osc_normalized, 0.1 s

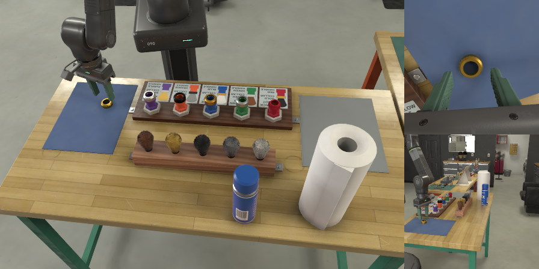R 393 -219 821, 0 0 -100, -51 -86 0, 50. Camera 1212 88 1566, -64 -1 -77, 6 100 -6

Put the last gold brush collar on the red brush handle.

[0.000, 0.000, -0.033, 0.000, 0.000, 0.000, 0.10]
